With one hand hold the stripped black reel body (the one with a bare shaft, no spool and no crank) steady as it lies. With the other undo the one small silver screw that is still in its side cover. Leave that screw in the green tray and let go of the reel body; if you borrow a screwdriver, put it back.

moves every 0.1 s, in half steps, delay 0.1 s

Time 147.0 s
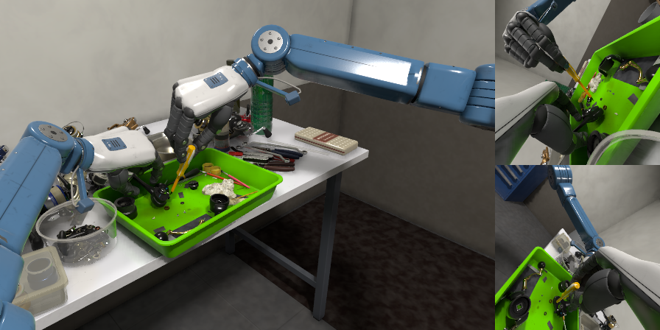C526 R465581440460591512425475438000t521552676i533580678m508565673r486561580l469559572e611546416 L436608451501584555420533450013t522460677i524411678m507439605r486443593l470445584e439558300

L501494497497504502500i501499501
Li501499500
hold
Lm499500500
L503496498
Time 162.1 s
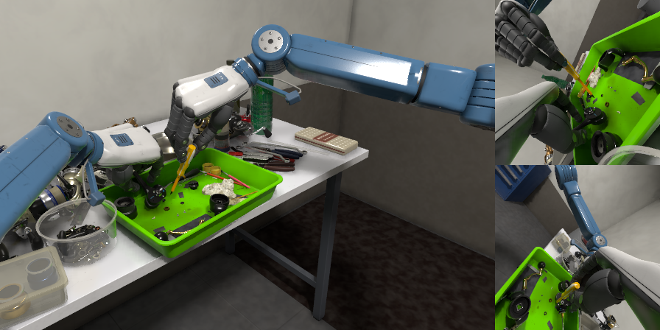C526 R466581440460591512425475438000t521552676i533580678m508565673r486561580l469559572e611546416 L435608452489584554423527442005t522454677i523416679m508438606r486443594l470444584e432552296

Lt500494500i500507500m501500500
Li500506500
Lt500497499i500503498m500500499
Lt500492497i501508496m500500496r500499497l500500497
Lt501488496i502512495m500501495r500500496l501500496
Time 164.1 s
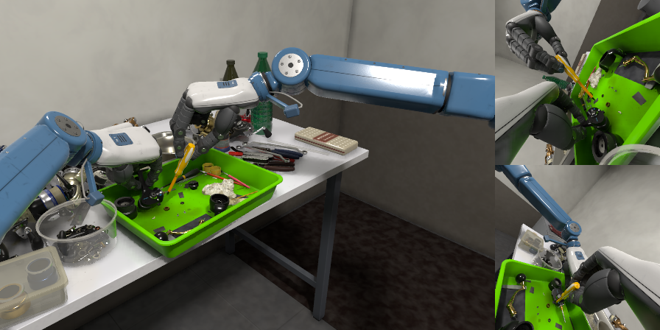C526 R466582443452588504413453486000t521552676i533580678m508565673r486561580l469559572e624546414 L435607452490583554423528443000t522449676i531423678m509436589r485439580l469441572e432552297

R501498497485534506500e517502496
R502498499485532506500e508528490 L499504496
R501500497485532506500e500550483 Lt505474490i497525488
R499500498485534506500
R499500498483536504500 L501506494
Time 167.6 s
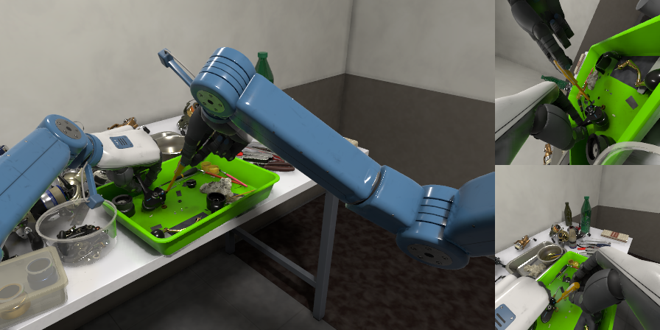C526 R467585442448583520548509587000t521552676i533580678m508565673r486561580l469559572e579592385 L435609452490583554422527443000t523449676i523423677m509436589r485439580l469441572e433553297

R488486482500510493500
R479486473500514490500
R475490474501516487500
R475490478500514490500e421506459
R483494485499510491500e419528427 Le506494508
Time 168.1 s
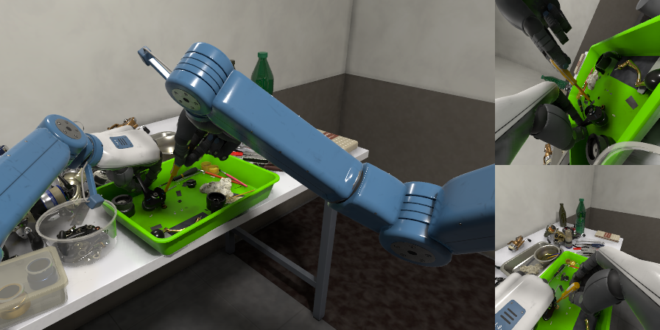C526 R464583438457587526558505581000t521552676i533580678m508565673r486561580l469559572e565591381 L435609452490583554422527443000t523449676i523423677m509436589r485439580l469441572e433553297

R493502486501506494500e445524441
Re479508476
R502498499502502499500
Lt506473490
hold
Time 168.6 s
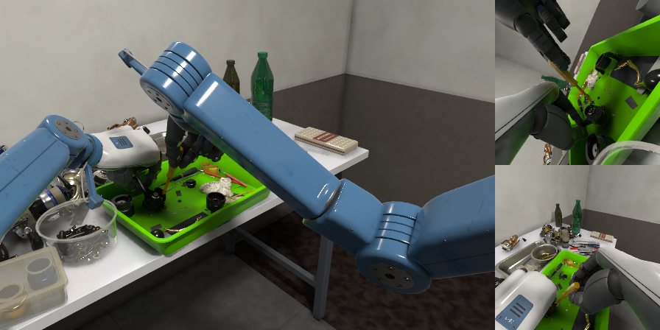C526 R462583436461588527561503579000t521552676i533580678m508565673r486561580l469559572e558594374 L435609452490583554422527443000t523450676i523423677m509436589r485439580l469441572e432552297

hold
hold
hold
R501498497
hold
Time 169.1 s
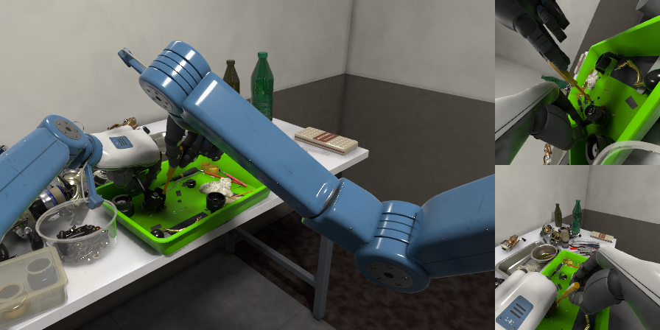C526 R462583437461588527561503579000t521552676i533580678m508565673r486561580l469559572e558594374 L435609452490583554422527443000t523449676i523423677m509436589r485439580l469441572e432552297

hold
R497496499
hold
R497496499
hold
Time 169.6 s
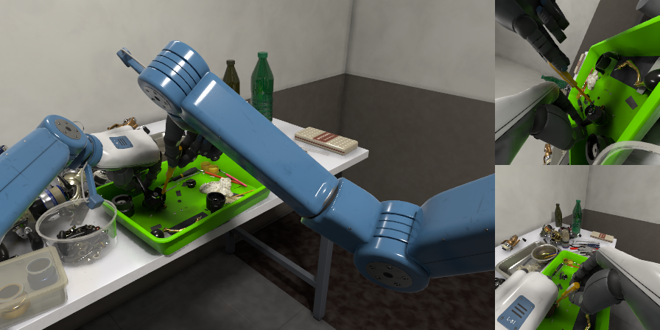C526 R462583437461588527561503579000t521552676i533580678m508565673r486561580l469559572e557594374 L435609452490583554422527443000t523449676i523423677m509436589r485439580l469441572e432552297

R501496497
Lt505473490i504522491
hold
hold
hold
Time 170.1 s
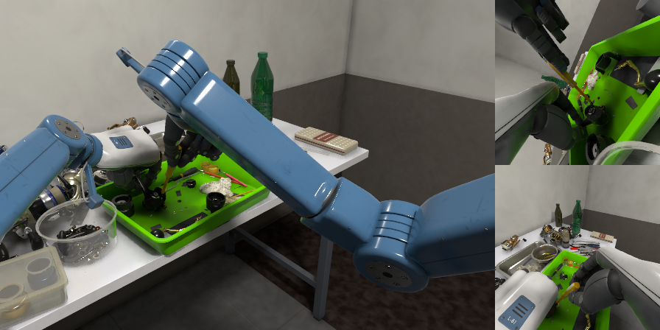C526 R462583437461588527561503579000t521552676i533580678m508565673r486561580l469559572e557593374 L435609452490583554422527443000t523449676i523423677m509436589r485439580l469441572e432552297

R500502500
R498506501
R497508499 L501498497
R497510499
R496512501
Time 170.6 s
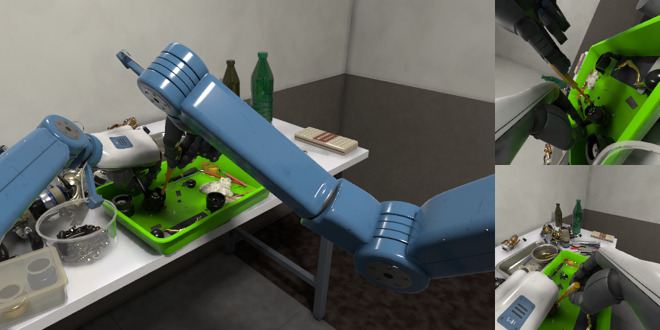C526 R461584437461588527561503579000t521553676i533580678m508565673r486561580l469559572e558594374 L434609452490583554422527443000t523450676i523423677m509436589r485439580l469441572e432552297

hold
hold
R497508499
hold
hold
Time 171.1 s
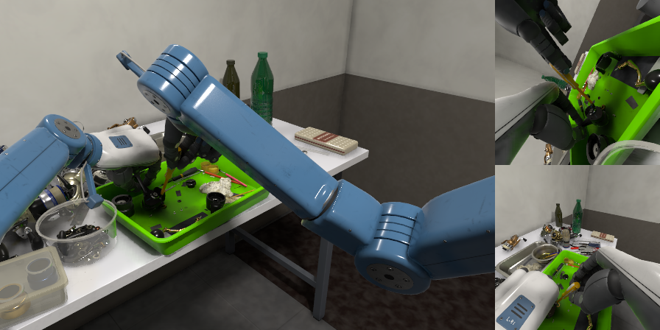C526 R461584437460588527561503579000t521553676i533580678m508565673r486561580l469559572e558594374 L434608452490583554422527443000t522449676i523423677m509436589r485439580l469441572e432552297

hold
R499508498502496499500
R502508499504488499500
R503508501508478497500
R501508502511470495500
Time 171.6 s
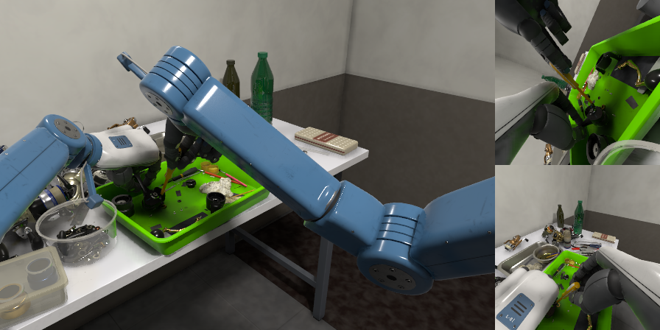C526 R461584437459587527556501583000t521553676i533580678m508565673r486561580l469559572e562595375 L434608452490583554422527443000t522449676i523423677m509436589r485439580l469441572e432552297

R501508502513466494500
R503510501515464494500
R503510501515464494500
R503510501514464495500 Lt504473490
R503510501515464497500
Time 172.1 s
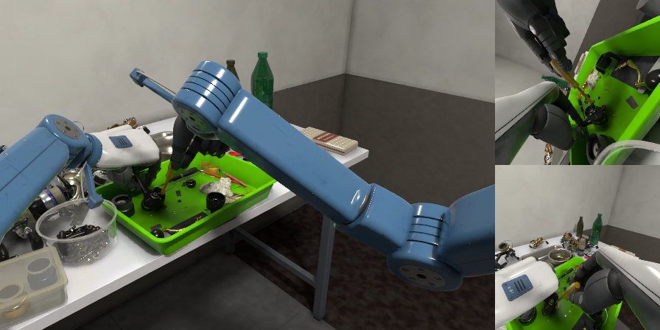C526 R462585438456586525528486595000t521553676i533580678m508565673r486561580l469559572e577597379 L434608452490583554422527443000t522449676i523423677m509436589r485439580l469441572e432552297

R503510501515464497500
R503510498517464496500
R500508500515466494500
R499508498515466494500
R498508501515464494500
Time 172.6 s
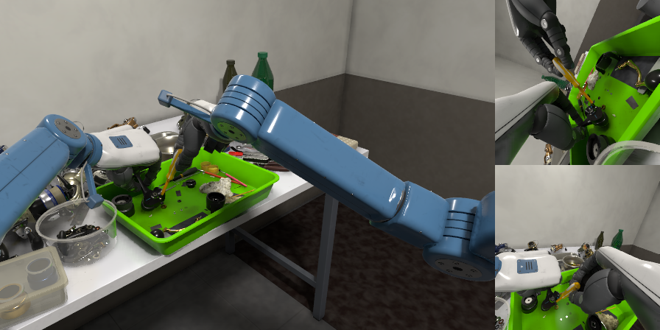C526 R463585438453585523496471596000t521552676i533580678m508565673r486561580l469559572e594596385 L434608452490583554422527443000t522449676i523423677m509436589r485439580l469441572e432552297

R500508500515464494500
R499508498515466494500
R499508498515466494500
R500508500515464494500
R497506502514464493500
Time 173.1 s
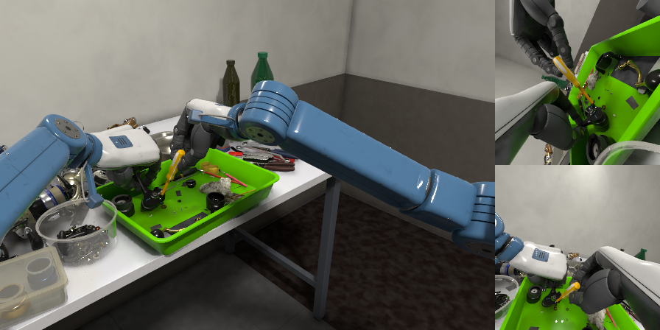C526 R463585439452585521465459584000t521552676i533580678m508565673r486561580l469559572e609590391 L434608452490583554422527443000t522449676i523423678m509436589r485439580l469441572e432552297

R496506501514466493500
R497506499514466493500
R500508500515464494500
R499508503514464495500
R499508503513466494500
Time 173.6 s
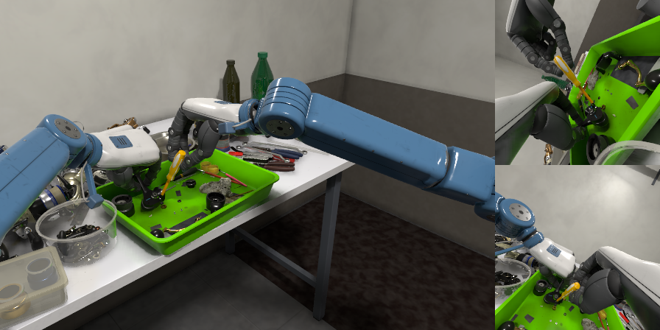C526 R463585439452586518437452561000t521552676i533580678m508565673r486561580l469559572e619579399 L434608452490583554422527443000t522449676i523423677m509436589r485439580l469441572e432552297

R497506499514466493500
R496506501514468493500
R497506499513470494500
R498508501511472495500
R497506499511474495500
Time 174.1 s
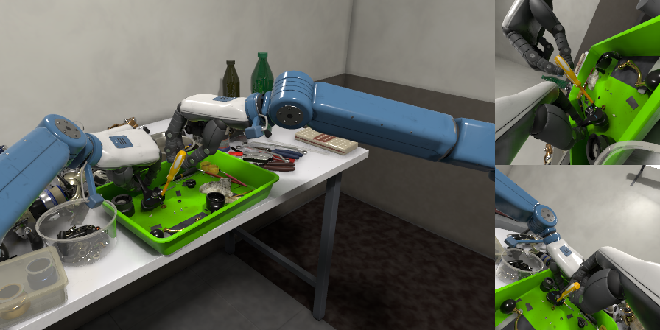C526 R462585439452586516421450536000t521552676i533580678m508565673r486561580l469559572e624567405 L434608452490583554422527443000t521449676i523423678m509436589r485439580l469441572e432552297

R497506499508476494500
R497506499508478494500
R497508499508478494500
R498508501508478494500
R496506501510478493500
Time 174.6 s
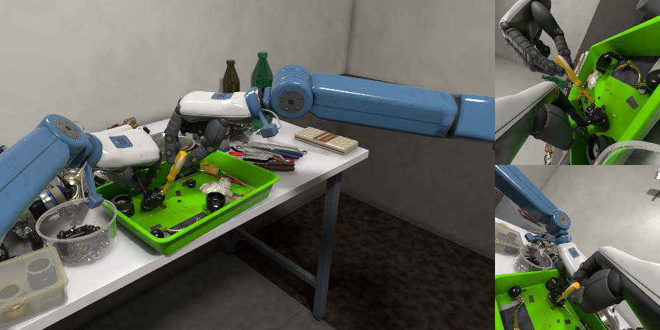C526 R462585439453587514413452511000t521552676i533580678m508565673r486561580l469559572e625554412 L434608452490583554422527443000t521449676i523423678m509436589r485439580l469441572e432552297

R498506497511478495500
R499508498509478496500
R498506501508478494500
R496506498510478493500
R493506497510478493500
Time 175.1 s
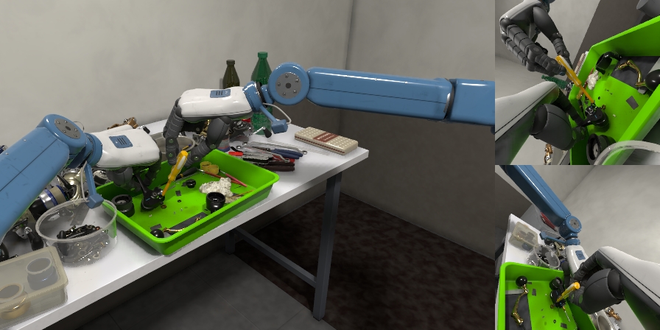C526 R462585440455588513411456488000t521552676i533580678m508565673r486561580l469559572e622549414 L435609452490583554422527443000t522449676i523423678m509436589r485439580l469441572e432552297

R495498496509480496500
R498496497509480496500
R499502498511478495500
R496506498511478495500
R495508496511478495500
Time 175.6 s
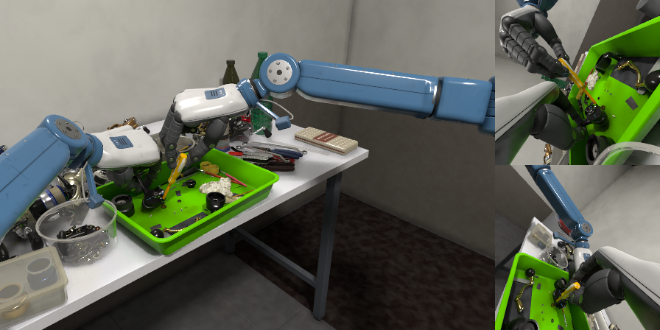C526 R461587440456589513414462466000t521552676i533580678m508565673r486561580l469559572e617550414 L435609452490583554422527443000t522449676i523423678m509436589r485439580l469441572e432552297

R496508498511478495500
R496506498511476495500
R497506499513474494500
R497506499514472493500
R495506496516472492500
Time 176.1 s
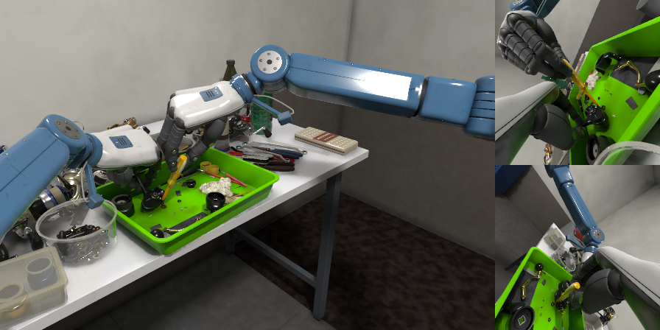C526 R461587440456589513423471444000t521552676i533580678m508565673r486561580l469559572e609551415 L435609452490583554422527443000t522449676i523423678m509436589r485439580l469441572e432552297

R495506496516470492500
R499508496517468493500
R499508496519468492500
R498508497518468490500
R495506496518468490500
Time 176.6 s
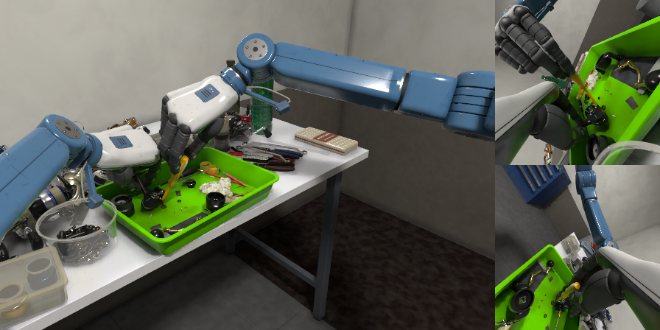C526 R461587439457589515440484422000t521552676i533580678m508565673r486561580l469559572e602549416 L434609452490583554422527443000t522449676i523423678m509436589r485439580l469441572e432552297

R495506496519468489500
R497508495519468489500
R497508499515472490500
R497506499510482493500
R499506498507492496500
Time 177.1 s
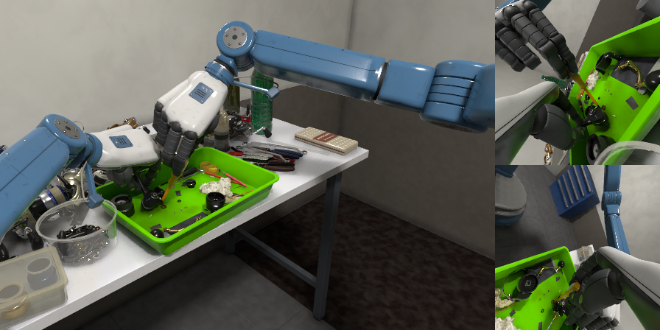C526 R460587438459590516467501406000t521552676i533580678m508565673r486561580l469559572e591544416 L434608452490583554422527443000t522449676i523423678m509436589r485439580l469441572e432552297

hold
hold
hold
hold
hold
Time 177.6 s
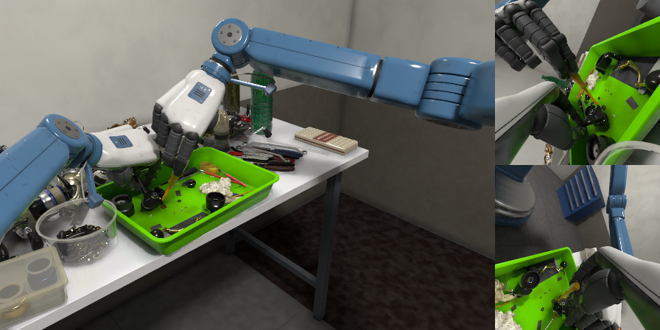C526 R461587438459590517469503405000t521552676i533580678m508565673r486561580l469559572e590544416 L434608452490583554422527443000t522449676i523423678m509436589r485439580l469441572e432552297

hold
hold
hold
R501498497
R504492495
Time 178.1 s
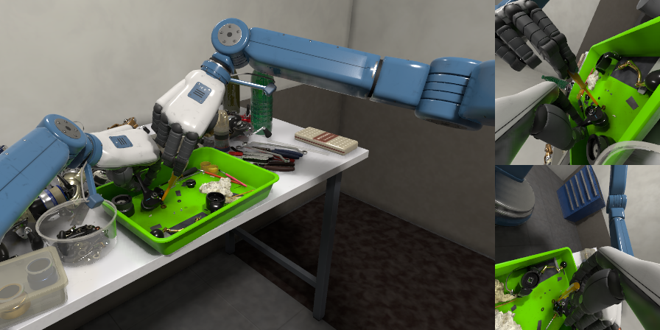C526 R461587438459590517469503405000t521552676i533580678m508565673r486561580l469559572e590544416 L434608452490583554422527443000t522449676i523423678m509436589r485439580l469441572e432552297

R507484496
R507480496
R503480498
R499488498
R497494499
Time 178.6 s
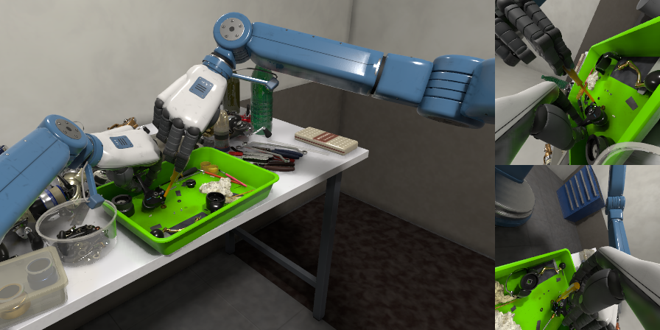C526 R462584438460590517468504405000t521552676i533580678m508565673r486561580l469559572e592543417 L435609452490583554422527443000t522449676i523423678m509436589r485439580l469441572e432552297

hold
hold
hold
hold
hold
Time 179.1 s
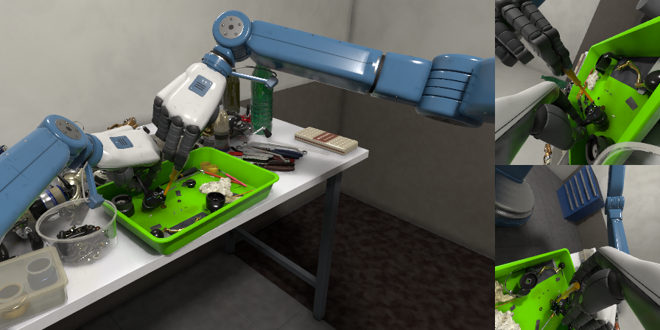C526 R461584438460590517468504405000t521552676i533580678m508565673r486561580l469559572e591543417 L435609452490583554422527443000t522449676i523423678m509436589r485439580l469441572e432552297

hold
hold
R502492496
R502488496
R499488496
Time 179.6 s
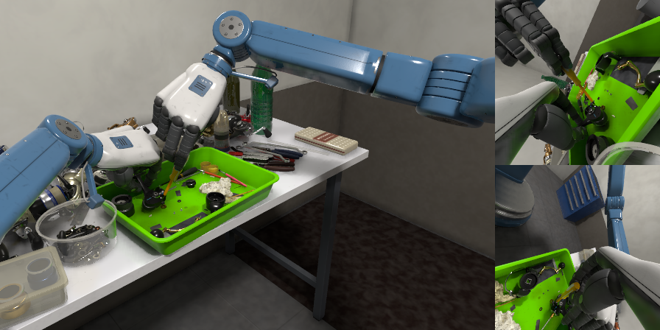C526 R462584438460590517468504405000t521552676i533580678m508565673r486561580l469559572e591542417 L435609452490583554422527443000t522449676i523423678m509436589r485439580l469441572e432552297

R497492495
R498494497
hold
hold
hold
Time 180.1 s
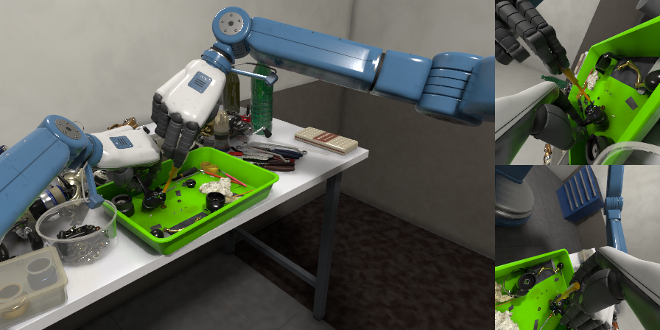C526 R461582438460590517468504405000t521552676i533580678m508565673r486561580l469559572e591542417 L435609452490583554422527443000t522449676i523423678m509436589r485439580l469441572e432552297

hold
hold
hold
R496502498 Lt503473490
R494506499
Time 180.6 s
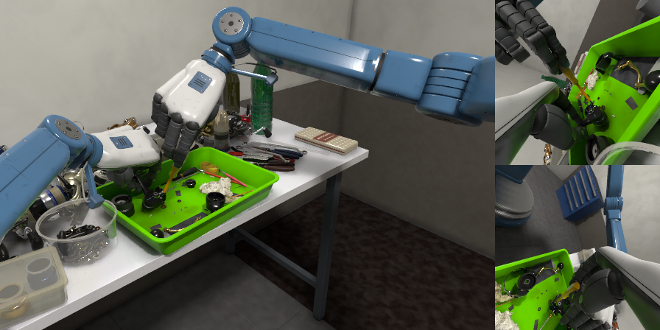C526 R461582438460590517468504405000t521552676i533580678m508565673r486561580l469559572e591542417 L435609452490583554422527443000t522449676i523423678m509436589r485439580l469441572e432552297

R494508499
R494508499
R494512499
hold
R497508499
